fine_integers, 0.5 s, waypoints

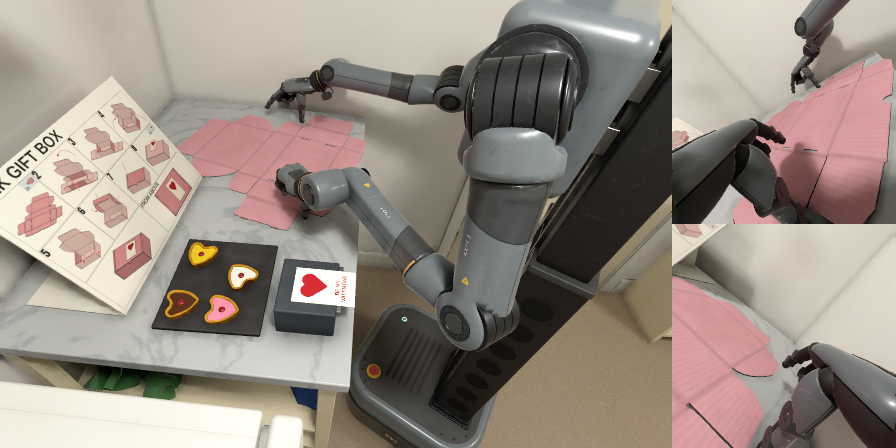R 744 -197 33, 31 13 -94, 86 37 34, 70, tips 16 -12 122, 29 105 124, 6 44 75, -13 40 67. L 471 112 33, 31 -15 -94, -85 39 -34, 71, tips 17 13 122, 29 -105 123, 6 -44 75, -13 -40 67. Base. Camera 33 660 646, 35 -61 -71, -84 -55 6
74439,-19710,3282,16068,24329,4175,7007,1630,-1217,12207,2896,10496,12350,560,4385,7498,-1310,4023,6682,47105,11169,3287,-15755,24640,-4381,7101,1657,1311,12177,2896,-10498,12350,560,-4381,7497,-1306,-3985,6699,0,0,0

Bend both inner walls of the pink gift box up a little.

73135,-19152,3042,16083,24346,4176,7074,1751,-1374,12114,2906,10496,12350,560,4404,7548,-1290,4035,6743,48008,10943,3103,-15779,24604,-4398,6964,1734,1131,12256,2906,-10500,12348,560,-4399,7545,-1322,-3961,6763,-1,0,-1
